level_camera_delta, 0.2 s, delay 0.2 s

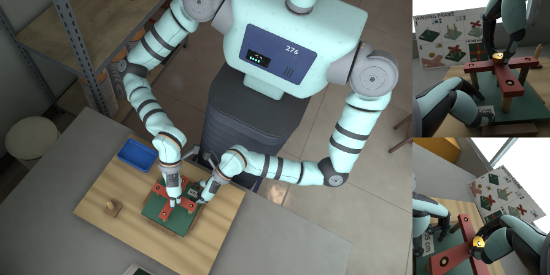R -8 901 265, 0 100 0, 8 0 -100, 20, tips 15 24 104, 18 55 105, 3 57 104. L 51 978 296, -57 81 17, 12 -12 98, 18, tips 13 -18 104, 13 -60 106, 5 -37 62. Base. Camera 1041, 9 88 46, 100 -10 0

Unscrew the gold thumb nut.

R498500500501465499485t497523491i499487495m500493498 L500504500501500499501t500500500i498498500m499500500 B500500500
